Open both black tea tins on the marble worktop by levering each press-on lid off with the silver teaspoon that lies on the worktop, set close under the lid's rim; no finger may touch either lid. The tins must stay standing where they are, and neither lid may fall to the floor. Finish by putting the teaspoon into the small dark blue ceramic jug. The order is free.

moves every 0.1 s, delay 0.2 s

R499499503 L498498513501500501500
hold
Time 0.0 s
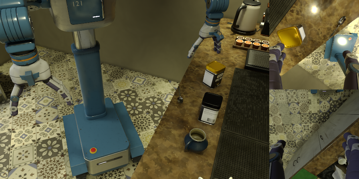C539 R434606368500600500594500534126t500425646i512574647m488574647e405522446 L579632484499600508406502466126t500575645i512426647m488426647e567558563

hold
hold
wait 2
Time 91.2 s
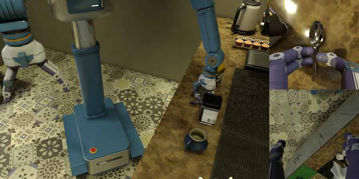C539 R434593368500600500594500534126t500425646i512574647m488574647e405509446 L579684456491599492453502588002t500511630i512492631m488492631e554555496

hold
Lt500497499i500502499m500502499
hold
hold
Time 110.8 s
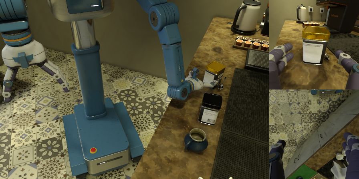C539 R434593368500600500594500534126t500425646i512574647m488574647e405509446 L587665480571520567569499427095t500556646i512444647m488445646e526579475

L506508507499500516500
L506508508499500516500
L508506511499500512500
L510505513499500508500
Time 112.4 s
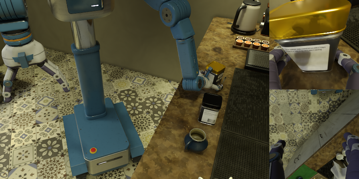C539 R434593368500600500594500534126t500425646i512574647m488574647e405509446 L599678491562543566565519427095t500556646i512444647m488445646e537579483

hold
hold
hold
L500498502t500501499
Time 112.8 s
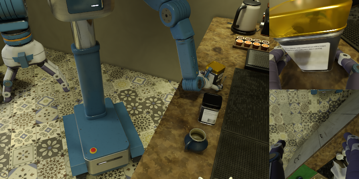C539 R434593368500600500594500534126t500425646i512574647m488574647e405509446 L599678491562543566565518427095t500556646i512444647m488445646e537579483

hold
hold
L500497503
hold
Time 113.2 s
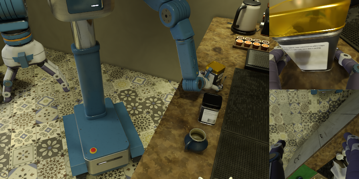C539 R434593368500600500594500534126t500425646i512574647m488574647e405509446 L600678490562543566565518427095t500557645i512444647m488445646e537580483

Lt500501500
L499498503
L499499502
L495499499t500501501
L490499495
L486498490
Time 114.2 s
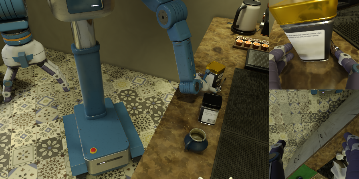C539 R434593368500600500594500534126t500425646i512574647m488574647e405509446 L592678483562542566566517427095t500557646i512444647m488445646e532581479

L473499487
L472499487
L471499488t500501499
L471499488
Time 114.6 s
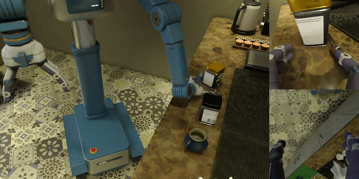C539 R434593368500600500594500534126t500425646i512574647m488574647e405509446 L583678477562542566566517427096t500558646i512444647m488445646e525581475

L472499488
L473499489
L472499490t500499500
L475499492
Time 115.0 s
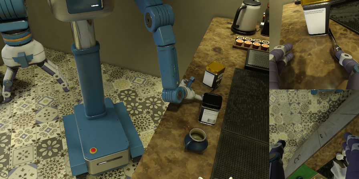C539 R434593368500600500594500534126t500425646i512574647m488574647e405509446 L572678471562542566566517427096t500558645i512444647m488445646e518582472

L481499496
L489497500
L495494503
L498490504t500500501
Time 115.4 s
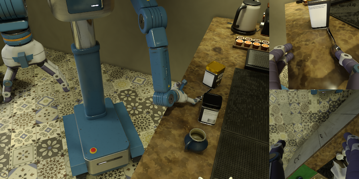C539 R434593368500600500594500534126t500425646i512574647m488574647e405509446 L564678466562542566566517427096t500557645i512444647m488445646e513583471

L498487504
hold
L499495503
hold
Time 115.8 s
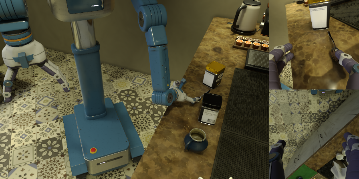C539 R434593368500600500594500534126t500425646i512574647m488574647e405509446 L563675466562542566565518427096t500557646i512444647m488445646e513578470

hold
L497487499t500494499i500506500m500507500
L494475497499500500500t500488500i500512500m500513498
L494471496496497498500i500512499m500513497
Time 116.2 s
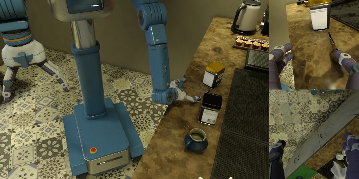C539 R434593368500600500594500534126t500425646i512574647m488574647e405509446 L563675466562542566565519427095t500557646i512444647m488445646e513577469

L497474498492492496500t500492499i500512494m500513491
L505485503484485492500t500495498i500512488m500514486
L513494507478479488500t500496496i500512486m500512488
L517501510475475486500t500495492i500511489m500511492
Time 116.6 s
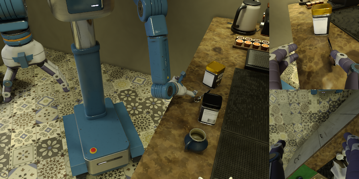C539 R434593368500600500594500534126t500425646i512574647m488574647e405509446 L562664464557547567574505433065t500544645i512461641m488464638e515565468

L517502511474474486500t500492489i500510494m500510497
L516502510474473486500t500489488i500510498m500506499
L513501509475472486500t500490491i500506499m500505500
L512501508476470486500t500492495i500505500m500503500
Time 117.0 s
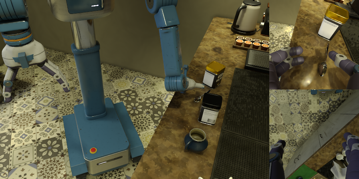C539 R434593368500600500594500534126t500425646i512574647m488574647e405509446 L568666467545560566589473464046t500537636i512473631m488475631e524559472

L511501507477469486500t500494499
L511501506478469487500t500495500
L510501506479469487500t500495500i500500499
L509501505480467488500t500494499i500502499m500502499
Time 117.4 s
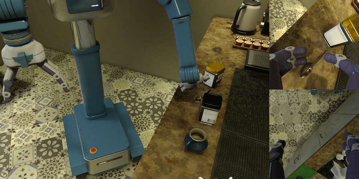C539 R434593368500600500594500534126t500425646i512574647m488574647e405509446 L573667469528576558584451524030t500526629i512479631m488479630e534553477

L508499504480466489500t500497500i500501500m500501500
L507499503482466490500t500497498i500504499m500504499
L507499502482465490500t500501500i500500501m500500501
L507498502483464491500t500501501m500499501
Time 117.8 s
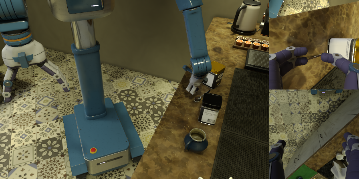C539 R434593368500600500594500534126t500425646i512574647m488574647e405509446 L576668469517587547557452567025t500522629i512480630m488480630e542548484

L507498502484464492500i500498501
L507497501485464493500t500500501
L506496500485464495500m500499500
L506495499485462496500
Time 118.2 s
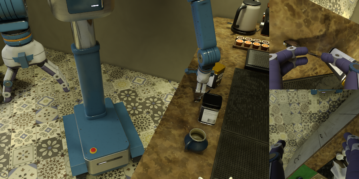C539 R434593368500600500594500534126t500425646i512574647m488574647e405509446 L579669468508595531508468594026t500522630i512480631m488480631e549544492

L506495499486462497500
L506496500487463498500
L505499500488466498500
L504507502491475498500
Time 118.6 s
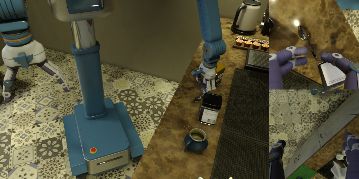C539 R434593368500600500594500534126t500425646i512574647m488574647e405509446 L581668465500600510450492586026t500522630i512479631m488479631e555541501

L502513503495485498500
L500510504498492499500
hold
L500497504
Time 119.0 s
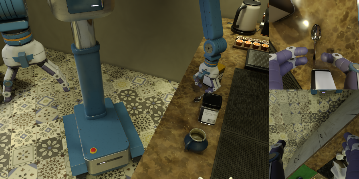C539 R434593368500600500594500534126t500425646i512574647m488574647e405509446 L582672464500600501430500571026t500522630i512479631m488479631e557544502

hold
L499498506
L499503507497501501500
L500508508494502502500
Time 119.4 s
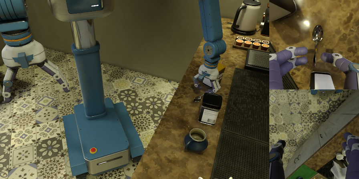C539 R434593368500600500594500534126t500425646i512574647m488574647e405509446 L582673463500600500429500570026t500522630i512479631m488479631e557544502

L501513508493502503500
L502516508492502503500
L501515507
L500512505498500500500
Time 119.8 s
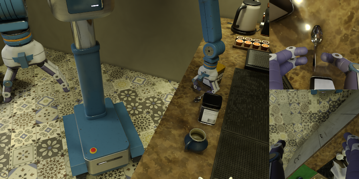C539 R434593368500600500594500534126t500425646i512574647m488574647e405509446 L582678464496600492431503572026t500522630i512479631m488479631e559549505

L500508503499500499500
L500506503
hold
hold
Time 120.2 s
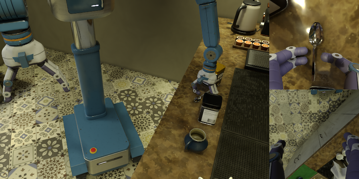C539 R434593368500600500594500534126t500425646i512574647m488574647e405509446 L583684465495599488431506572026t500522630i512479631m488479631e559553503

hold
hold
Lt500495500i500505500m500505500
hold
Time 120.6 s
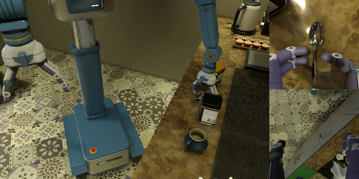C539 R434593368500600500594500534126t500425646i512574647m488574647e405509446 L583684465495599488431506573025t500522629i512479631m488479631e559553503

Li500505500m500505500
L500498504t500497500i500505500m500505500
Lt500498500i500505500m500505500
Lt500498500i500505500m500505500
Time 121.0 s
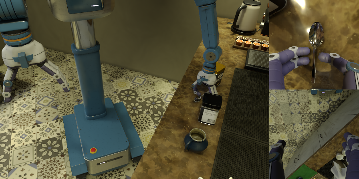C539 R434593368500600500594500534126t500425646i512574647m488574647e405509446 L583684465495599488431506573014t500516629i512485631m488485630e559553503

Lt500497500i500505500m500505500
Lt500496500i500505500m500505500
Lt500496500i500505500m500505500
Lt500496500i500505500m500505500
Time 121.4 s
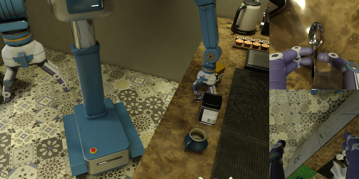C539 R434593368500600500594500534126t500425646i512574647m488574647e405509446 L583684465495599488431506572007t500514629i512490631m488490630e559553503

Lt500501500i500502500m500500501
Lt500499499i500501499m500500499
Li500501498
Lt500497498i500502498m500502499
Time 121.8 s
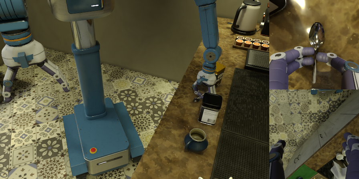C539 R434593368500600500594500534126t500425646i512574647m488574647e405509446 L583684465495599488431506572003t500513630i512493631m488492630e559553503

Lt500497499i500502499
hold
hold
hold
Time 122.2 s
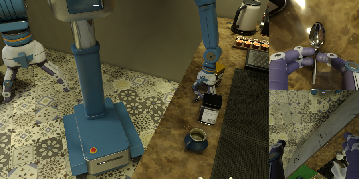C539 R434593368500600500594500534126t500425646i512574647m488574647e405509446 L583684465495599488431506572002t500512629i512493631m488492630e559553503

L500494504
L500491504
L501488504
L500486505
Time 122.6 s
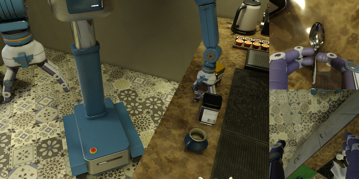C539 R434593368500600500594500534126t500425646i512574647m488574647e405509446 L583683464495599487431506572002t500512629i512493631m488492630e559552504

L500481505501497500500
L500475506501493500500
L500467507502490500500
L500462508502488500500
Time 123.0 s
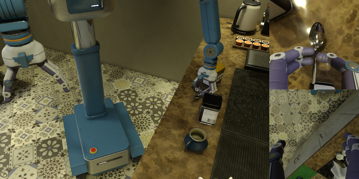C539 R434594368500600500594500534126t500425646i512574647m488574647e405509446 L582675465495599487427505568002t500512629i512493631m488492630e560546508

L500456508502486500500
L500453510503484500500
L501460514503481499500
L504467517503478499500
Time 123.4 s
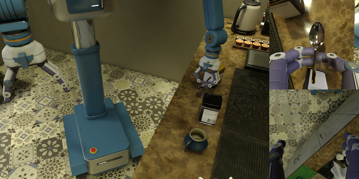C539 R434594368500600500594500534126t500425646i512574647m488574647e405509446 L583658465497599488414504551002t500512629i512493631m488492630e563536520

L506477520503475499500
L508483523503472499500
L508486524503471499500
L508487524503471500500
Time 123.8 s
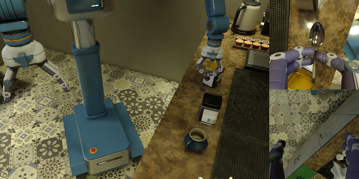C539 R434594368500600500594500534126t500425646i512574647m488574647e405509446 L585651470501600491402503520002t500512629i512493631m488492630e565533534

L508489526504471500500
L510492528504470500500
L511497531503470500500
L512501533503471500500
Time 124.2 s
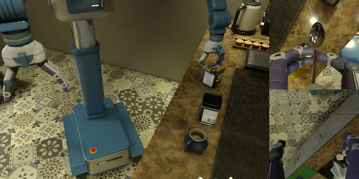C539 R434594368500600500594500534126t500425646i512574647m488574647e405509446 L591647478505600496404504472002t500512629i512493631m488492630e567537544

L512502533503474500500
L510501531503477500500
L507499527502481500500
L504498523502486500500
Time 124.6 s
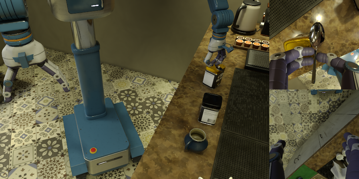C539 R434593368500600500594500534126t500425646i512574647m488574647e405509446 L596650486505600501418505443002t500512629i512493631m488492630e568544553

L501496518502493500500
hold
L497494512
L497495512500500500500
